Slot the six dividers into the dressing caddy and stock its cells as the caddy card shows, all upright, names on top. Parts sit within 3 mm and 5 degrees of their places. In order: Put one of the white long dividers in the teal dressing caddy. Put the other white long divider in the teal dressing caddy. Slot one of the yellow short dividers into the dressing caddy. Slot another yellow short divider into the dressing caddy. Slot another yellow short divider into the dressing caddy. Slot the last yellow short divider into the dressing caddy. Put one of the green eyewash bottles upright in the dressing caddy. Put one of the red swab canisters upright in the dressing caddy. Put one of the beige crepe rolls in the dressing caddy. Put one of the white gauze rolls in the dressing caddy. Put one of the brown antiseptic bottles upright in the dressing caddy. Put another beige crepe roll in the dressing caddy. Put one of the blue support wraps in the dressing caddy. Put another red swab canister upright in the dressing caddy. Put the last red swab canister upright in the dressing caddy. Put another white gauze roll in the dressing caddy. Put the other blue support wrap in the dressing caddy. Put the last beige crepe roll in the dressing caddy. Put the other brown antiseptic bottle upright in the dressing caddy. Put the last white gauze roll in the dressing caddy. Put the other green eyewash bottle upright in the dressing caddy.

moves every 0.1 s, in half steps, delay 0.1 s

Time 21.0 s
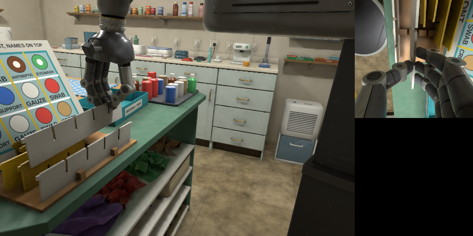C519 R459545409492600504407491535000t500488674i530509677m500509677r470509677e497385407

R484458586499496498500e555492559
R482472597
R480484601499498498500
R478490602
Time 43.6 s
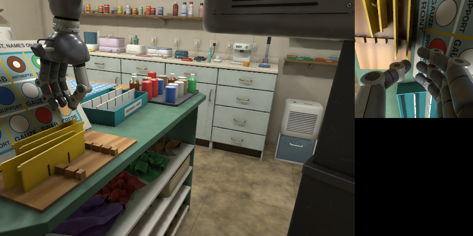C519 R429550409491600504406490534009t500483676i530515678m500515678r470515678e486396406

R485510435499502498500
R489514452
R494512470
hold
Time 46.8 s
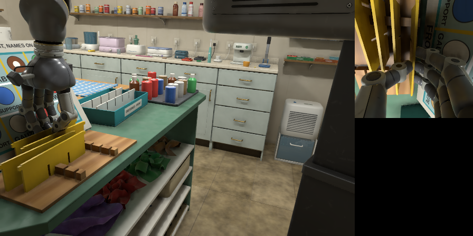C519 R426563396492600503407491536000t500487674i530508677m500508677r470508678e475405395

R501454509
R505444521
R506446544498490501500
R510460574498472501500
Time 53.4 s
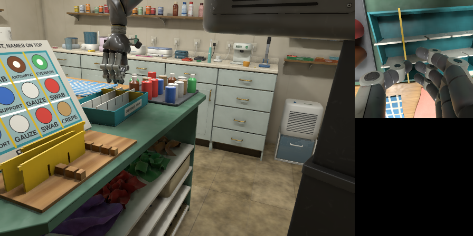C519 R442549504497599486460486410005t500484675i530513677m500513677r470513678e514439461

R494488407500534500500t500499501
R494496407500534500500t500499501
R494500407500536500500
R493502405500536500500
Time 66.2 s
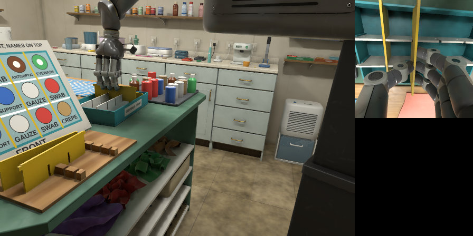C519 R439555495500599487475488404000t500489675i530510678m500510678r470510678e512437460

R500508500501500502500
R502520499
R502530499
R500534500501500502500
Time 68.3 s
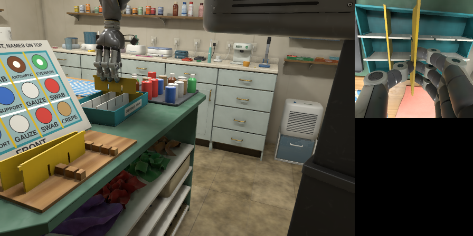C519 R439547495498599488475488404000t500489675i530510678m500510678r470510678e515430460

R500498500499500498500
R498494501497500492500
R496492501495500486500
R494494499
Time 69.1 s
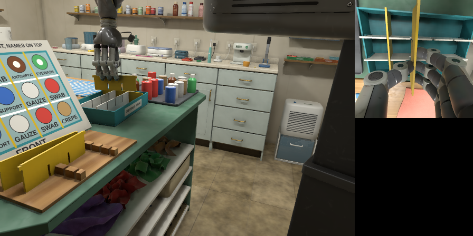C519 R438546495504599486475487404000t500489675i530510678m500510678r470510678e510433458

hold
R500500500
R500508500
R499518498
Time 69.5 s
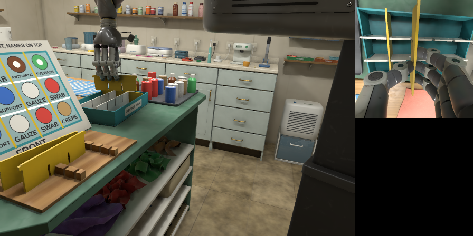C519 R438546495505599485474487404000t500489675i530510678m500510678r470510678e509434458

R499522498
R500520500
R500516500
R498512501
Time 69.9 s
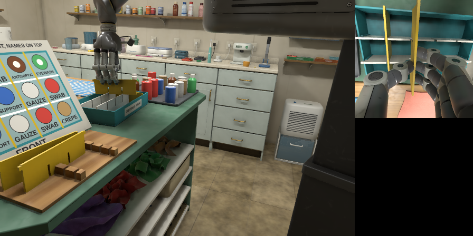C519 R438550495505599485475487404000t500489675i530510678m500510678r470510678e509437458

R496506501
R494504502501500502500
R498506501502500503500
R502510499502500506500
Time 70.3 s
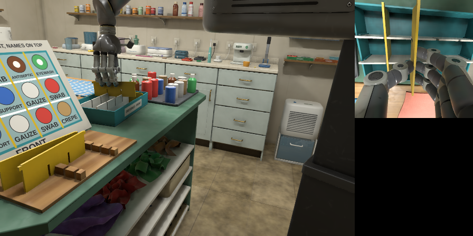C519 R437552496505599486475487404000t500489675i530510678m500510678r470510678e508438458

R503514498502500506500
R504514499502500506500
R503508501501500504500
hold
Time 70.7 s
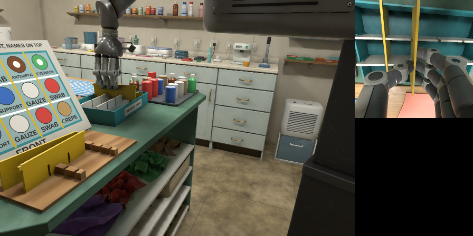C519 R438555495501599487475488404000t500489675i530510678m500510678r470510678e511437459

hold
R502510499499500503500
R502520499501502504500
R503530501
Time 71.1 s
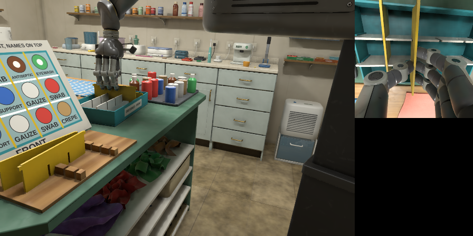C519 R438556495499599487475487404000t500489675i530510678m500510678r470510678e512438460

R503532501501500502500
R500528500
R500522500
hold
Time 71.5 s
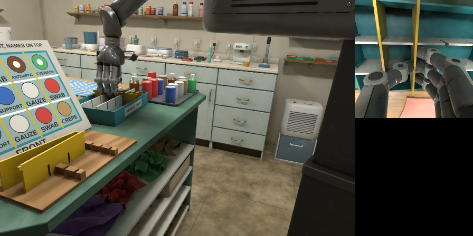C519 R439562495498599487475487404000t500489675i530510678m500510678r470510678e512441461

R500502500
hold
hold
R500482500
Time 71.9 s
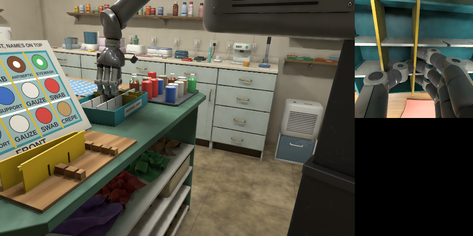C519 R439564495497599487475487404000t500489675i530510678m500510678r470510678e512442461

R500460500
R500446500
R502446499
R500446500500500500500
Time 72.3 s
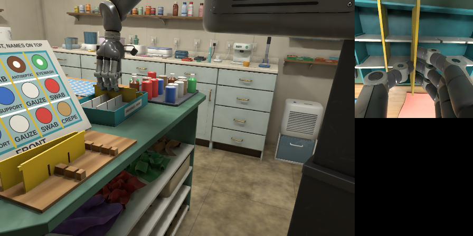C519 R439555495497599488475488404000t500489675i530510678m500510678r470510678e513437460

R500450500
R499470498
hold
R500500500
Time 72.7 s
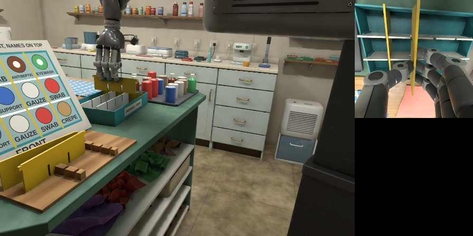C519 R439547495497599488475488404000t500489675i530510678m500510678r470510678e515430459

hold
R500498500499500498500
R498496501497500492500
R498494501495500489500
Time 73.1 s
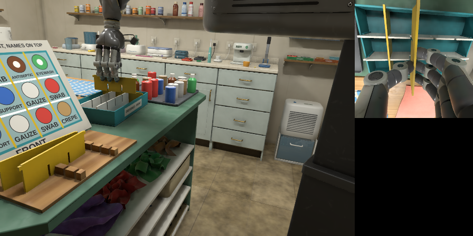C519 R439546495499599487475487404000t500489675i530510678m500510678r470510678e514430459

R497494499497500492500
R500498500
hold
hold
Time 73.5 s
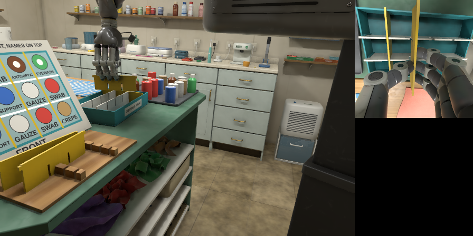C519 R439546495503599485474487404000t500489675i530510678m500510678r470510678e510432458

R500510500
R500520500
R500522500e503518505
R500518500
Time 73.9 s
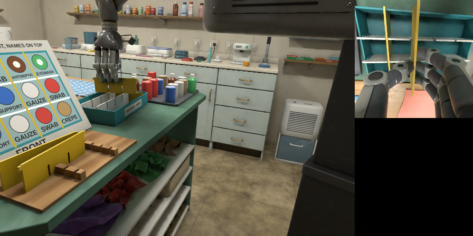C519 R438549495503599485474487404000t500489675i530510678m500510678r470510678e510434458

R500516500
R497512499
R496508501
R494504502501502502500t500525486m500483492r500485493
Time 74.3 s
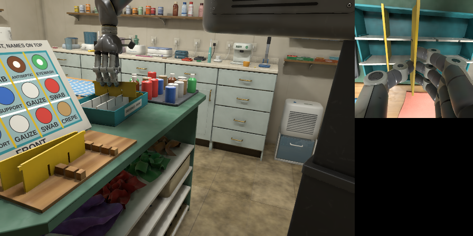C519 R438552495503599485474487404000t500489675i530510678m500510678r470510678e510437459

R497506499501502504500
R502510499502500506500
R503514501502500506500
R503514501502500506500
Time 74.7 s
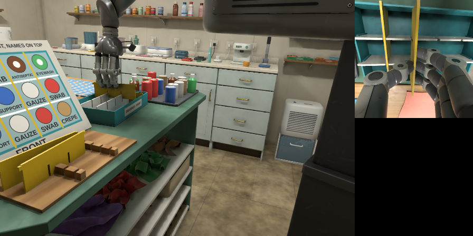C519 R438554496500599486474487404000t500489675i530510678m500510678r470510678e511437459

R502508499
hold
hold
R502510499501500504500
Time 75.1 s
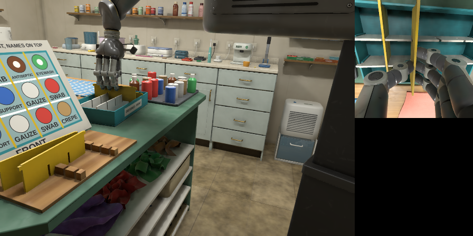C519 R438555495498599487474487404000t500489675i530510678m500510678r470510678e513437460

R504520499
R503530501501500504500
R500534500
R500528500
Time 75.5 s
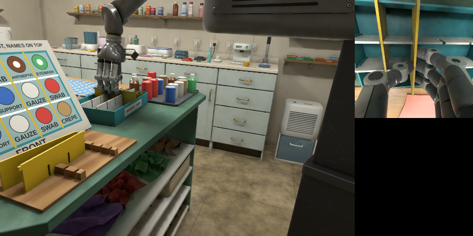C519 R439560495495599487475486404000t500489675i530510678m500510678r470510678e514439461

R500520500
hold
R500504500
hold
hold
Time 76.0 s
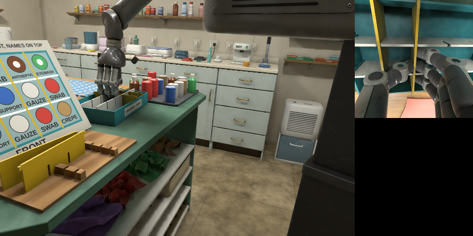C519 R439564495495599487474487404000t500489675i530510678m500510678r470510678e513442461

R500500500
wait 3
Rt500521489i500488495m500486493r500487494
Rt500509496i500495498m500494498r500494498
Rt500499500i500501500m500501500r500501500
Rt500498500i500502500m500502500r500502500
Rt500497500i500503500m500503500r500503500
Rr500503500
Rt500498500i500502500m500502500
Rm500502500
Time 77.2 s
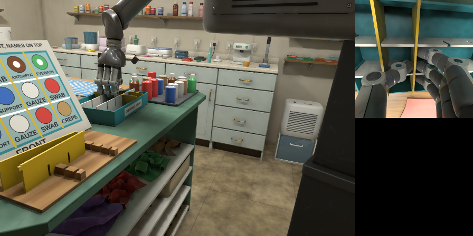C519 R439564496495599487475487404004t500486675i530513678m500513678r470514678e513442461

Rt500498500
R500484500t500498501i500501500
R500464500499502498500t500498501
R501442494499514498500
R500430486500526500500t500499500
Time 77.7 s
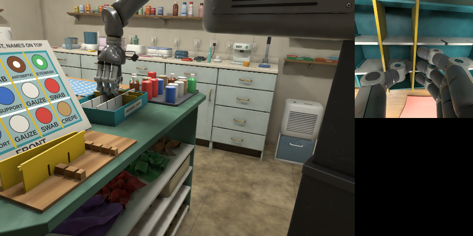C519 R439560496496599487474487404008t500484676i530515678m500515678r470515678e514439461

R499434460502532499500t500499500
R498450431502536499500
R496472413500536500500
R496488406499536498500
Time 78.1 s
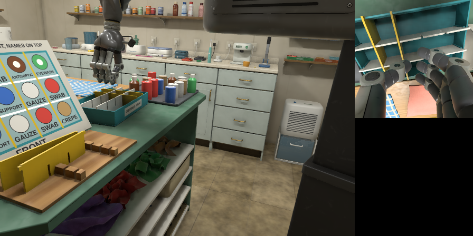C519 R438546487493599490452488413009t500483676i530515678m500515678r470515678e517423458

R496498403499538498500
R495502401499538498500
R498504402499536498500
R496504403500536500500
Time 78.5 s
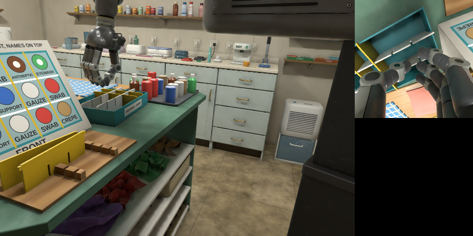C519 R437545465491599492429488431009t500483676i530515678m500515678r470515678e514410450

R496504403500538500500
R496504403499538498500e464468447
R495506401499536498500e460470442
R496506403499536498500e455470434
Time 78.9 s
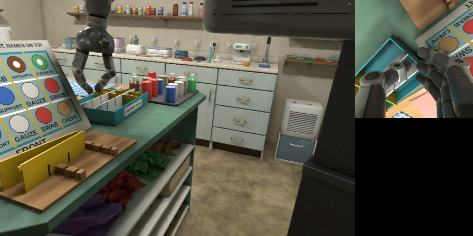C519 R436546443490599495412489454009t500483676i530515678m500515678r470515678e506402439

R496504403499538498500e453472425
R495504401500538500500e454476420
R495504401502536499500
R496504403501536497500
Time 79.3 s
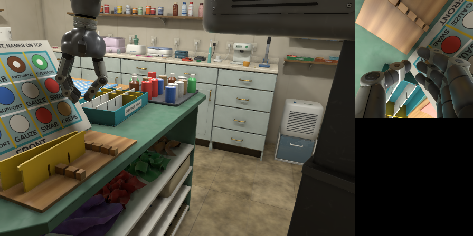C519 R435548421489599498402489481009t500483676i530515678m500515678r470515678e496395422

R498504402499538498500
R496504403500538500500
R496504403499536498500
R495504404499536498500
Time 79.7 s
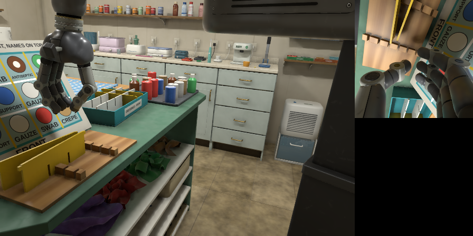C519 R434549400490599501401490510009t500483676i530515678m500515678r470515678e487392401

R496508410500534500500
R498508419500530500500
R498512438500524500500
R499518460500518500500
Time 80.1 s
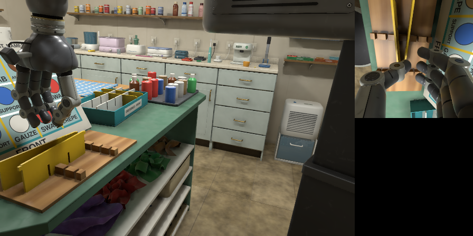C519 R433550380491600503407491536009t500483676i530515678m500515678r470515678e482392382

R499514481500510500500
R498506494500504500500
R500500500
hold
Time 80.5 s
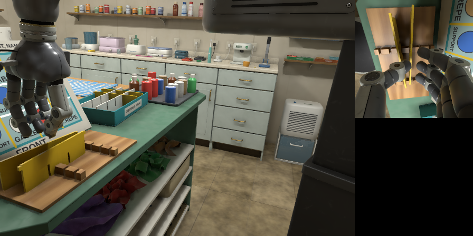C519 R433553374492600504411491544009t500483676i530515678m500515678r470515678e480394375

hold
R501508502
R501520502
R501532502
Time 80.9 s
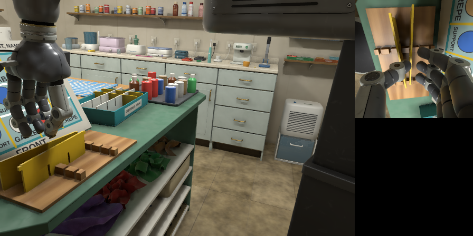C519 R433554374492600504411491544009t500483676i530515678m500515678r470515678e480395375

R501536502499500498500
R501532502
R501524502
R502514499
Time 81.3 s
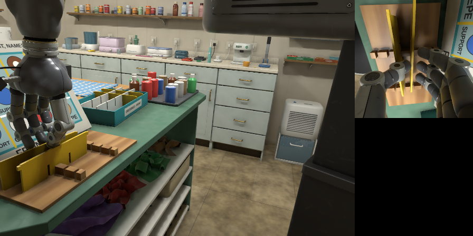C519 R433561375493600504411492544009t500483676i530515678m500515678r470515678e475400375

hold
Rt500497501
Rt500496502
Rt500499502i500498501m500497500r500497500
Rt500502501i500495500m500494500r500494500
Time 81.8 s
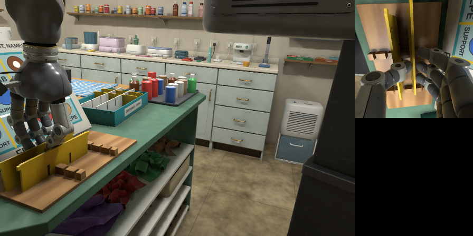C519 R433562375492600504411492544006t500485675i530515678m500515678r470515678e475402375

Rt500500501
Rt500498500i500494499m500494499r500499499
Rt500502499i500499499m500498499r500497498
Rt500513494i500494497m500493496r500491496
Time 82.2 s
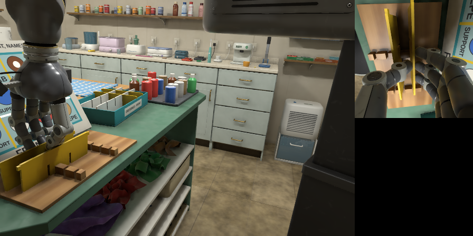C519 R433562374492600504411492544001t500486676i530510678m500511679r470512679e475402375

Rt500523489i500490495m500488494r500486494
R503486501t500527485i500487494m500485493r500483493
R501464502t500526486
R499450516
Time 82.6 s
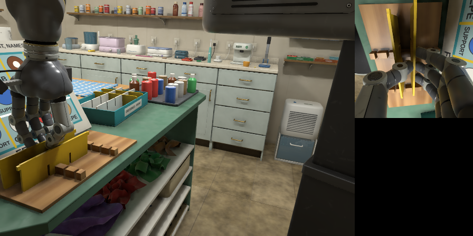C519 R433560374493600504411492544000t500489675i530509677m500510678r470511678e475401375

R501448536i500487494r500485494
R503460564500492500500
R503472588500482500500
R501480597498470501500
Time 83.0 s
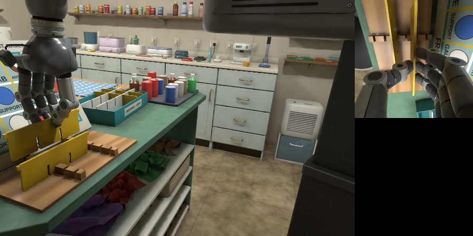C519 R433550385492600504409491540000t500489675i530509677m500510678r470510678e482393382

R500484595498460501500
R502488594498454501500
R503490593497452502500
R502490594497450502500
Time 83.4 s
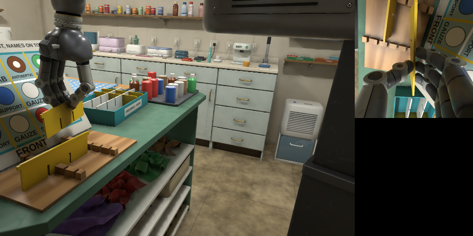C519 R434547406490600500401490509000t500489675i530509677m500510678r470510678e488392404

R501490597498450501500
R501490597498450501500
R501490599497448502500
R502490601497446502500
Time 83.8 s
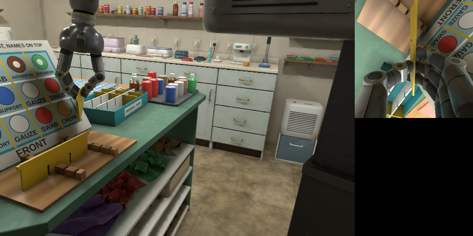C519 R434545427490599494405489471000t500489675i530509677m500510678r470510678e499396427

R501490604496446501500
R500490602497446499500
R501490599498446501500
R501492599497446499500
